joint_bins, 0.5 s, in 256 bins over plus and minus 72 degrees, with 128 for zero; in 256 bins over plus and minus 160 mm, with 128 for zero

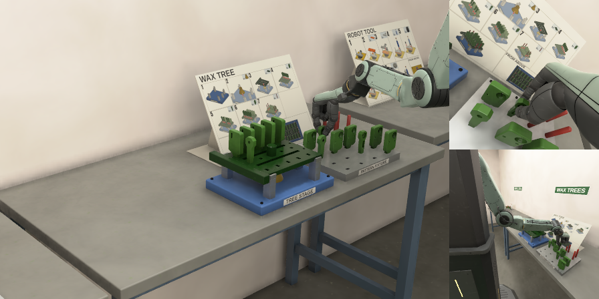R joints 89 18 68 23 -47 -34, 165 -628 65, 5 -11 -99, 41 -90 12, 1, tips 20 41 149, 22 69 151, 7 52 89, -14 48 80. Torso joints 824. Base. Camera 1071 1332 863, -26 -89 -38, -96 28 2

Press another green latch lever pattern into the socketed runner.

128 127 132 127 125 130 0 129 137 125 129 120 125 129 128 122 128 128 124 128 128 128 128
